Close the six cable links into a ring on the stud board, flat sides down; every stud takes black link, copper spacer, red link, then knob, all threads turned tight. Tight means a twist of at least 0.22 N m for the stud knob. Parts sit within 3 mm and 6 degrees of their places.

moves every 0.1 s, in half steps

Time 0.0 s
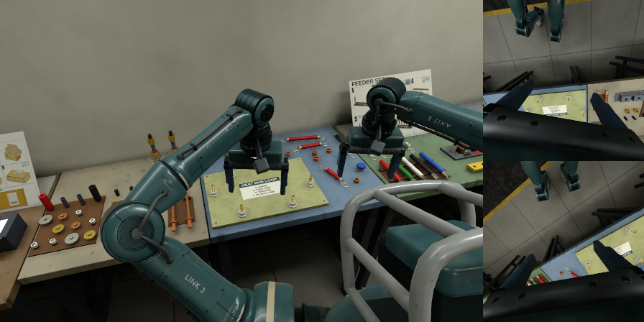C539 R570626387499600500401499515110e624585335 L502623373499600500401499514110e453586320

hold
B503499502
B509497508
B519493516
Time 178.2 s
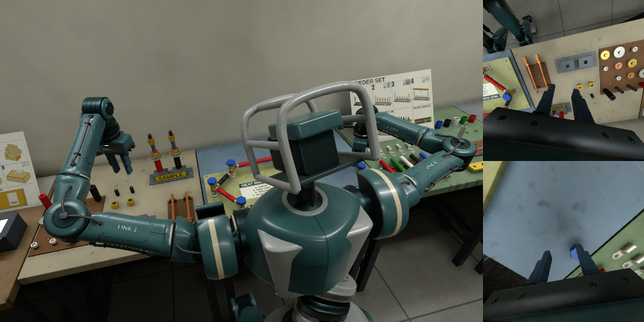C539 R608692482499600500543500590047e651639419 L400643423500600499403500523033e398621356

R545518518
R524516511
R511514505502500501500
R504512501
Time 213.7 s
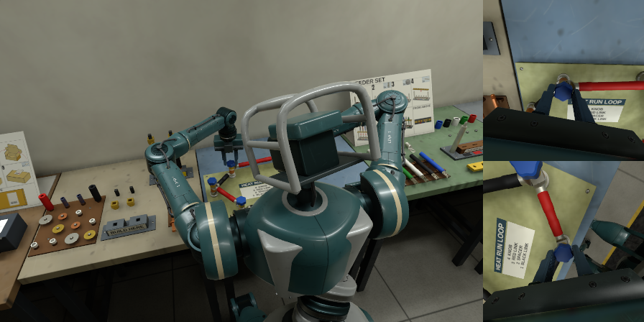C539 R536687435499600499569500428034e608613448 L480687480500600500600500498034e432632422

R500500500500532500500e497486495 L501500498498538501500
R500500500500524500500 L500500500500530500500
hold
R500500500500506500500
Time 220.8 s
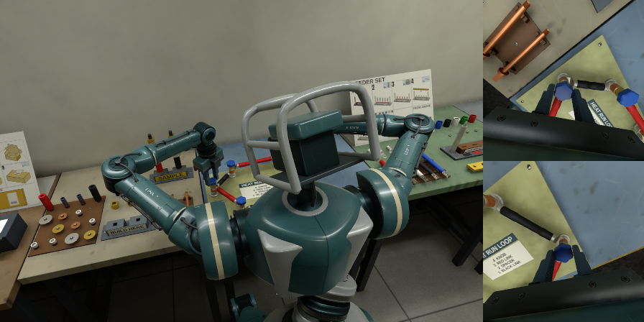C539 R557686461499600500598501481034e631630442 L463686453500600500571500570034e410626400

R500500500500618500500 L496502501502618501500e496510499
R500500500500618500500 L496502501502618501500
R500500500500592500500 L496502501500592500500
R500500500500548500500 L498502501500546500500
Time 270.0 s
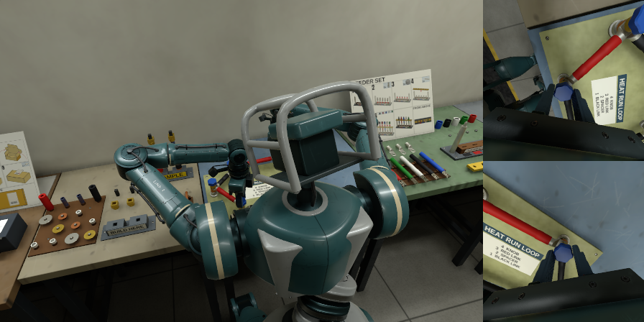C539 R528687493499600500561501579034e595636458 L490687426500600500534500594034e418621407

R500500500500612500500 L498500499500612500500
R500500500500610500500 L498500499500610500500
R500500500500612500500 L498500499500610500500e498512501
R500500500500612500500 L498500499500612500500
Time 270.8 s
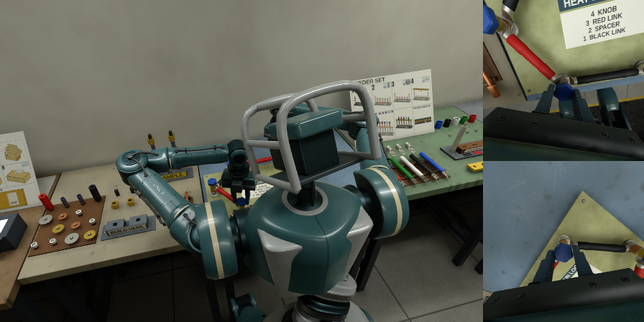C539 R528687493499600500583501444034e596635458 L490687426500600500596500472034e417628409

R500500500500534500500 L498500499500534500500
R500500500500514500500
L498500499500506500500
hold
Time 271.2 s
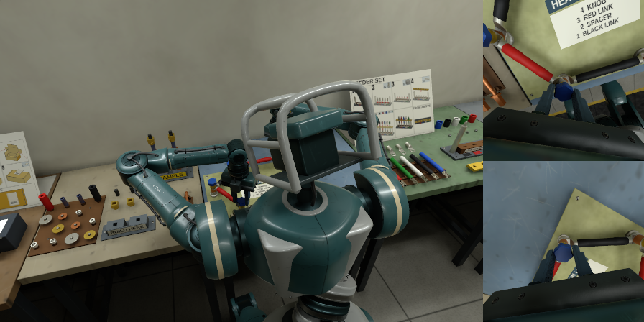C539 R528687493499600500577501437034e596634458 L490687426500600500593500463034e417629409

hold
L500500500500500500500
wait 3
R499500502500502500516 L500500500500500500516
hold
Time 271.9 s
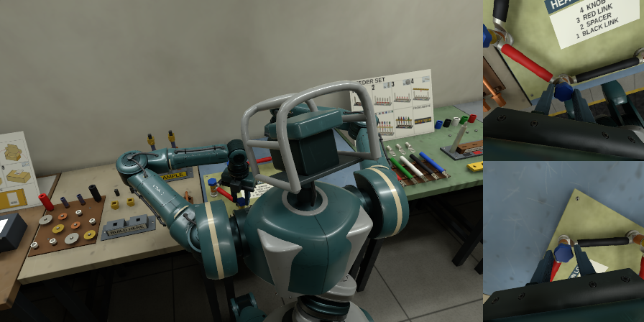C539 R528687494499600500577501436045e595634458 L490687426500600500593500463040e417629409

R500500500
hold
hold
R502488501 L499488498
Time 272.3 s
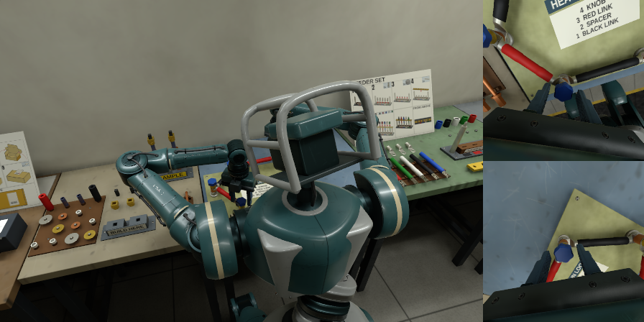C539 R528687493499600500577501436050e596634458 L490687426500600500593500463050e417629409

R504470501 L497468497
R514452494500496500500 L480448496499490502500
R531442480500488500500 L456436495499476502500
R553442462500472500500 L428436495500456500500
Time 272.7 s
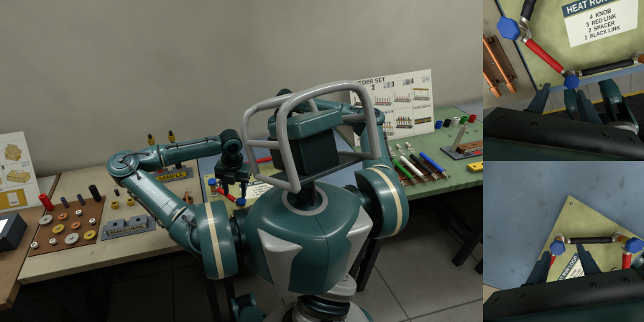C539 R533676491499600500581501441050e599631457 L483675425499600500597501474050e413625404

R573450445500454500500 L407440497500436500500e445488412
R584456436500444500500 L398444499500430500500e449494407
R589458433500440500500 L401448497500432500500e458500412
R584460436499442498500 L418458496500448500500
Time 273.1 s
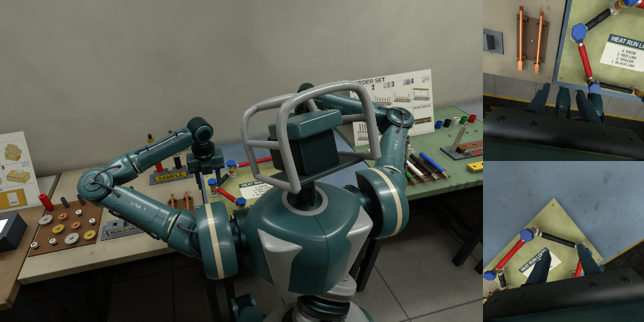C539 R551667477498600501597502477050e617628450 L463664425500600501597500523050e402624385

R579462440499448498500 L440470499498472501500
R565470451498464499500 L464482502498490501500
R549478463498482499500 L485494500
R528488477498492499500
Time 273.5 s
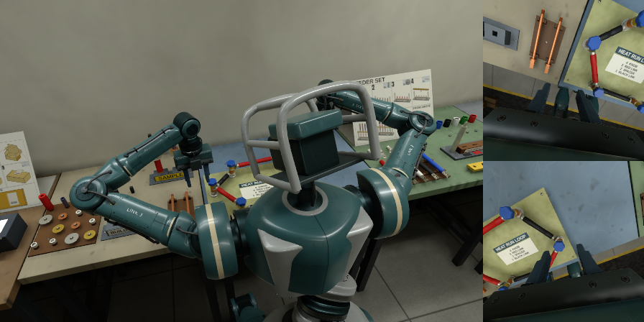C539 R563661468499600501600501499050e630628442 L456661425500600500595500531050e400625379

R511496491
hold
hold
hold
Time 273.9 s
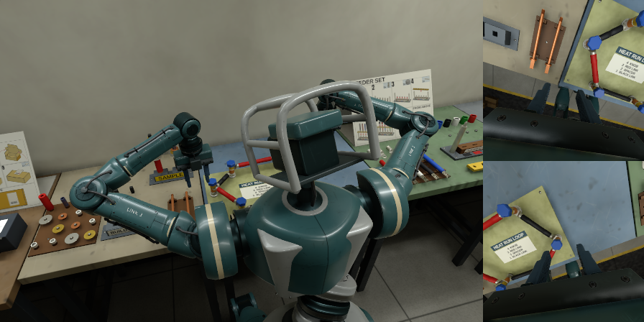C539 R564660467499600500600501500050e631628441 L456661425500600500595500530050e400625379

hold
hold
hold
hold
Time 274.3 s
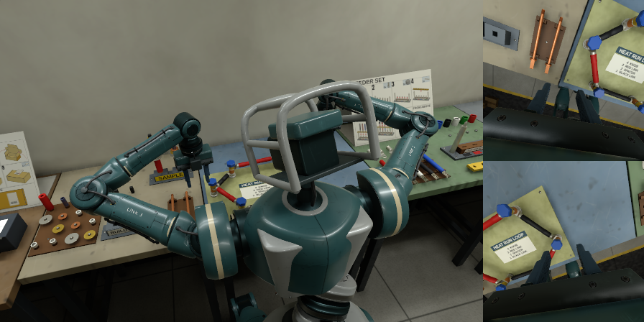C539 R564660467499600500600501500050e631628441 L456661425500600500595500530050e400625379

done
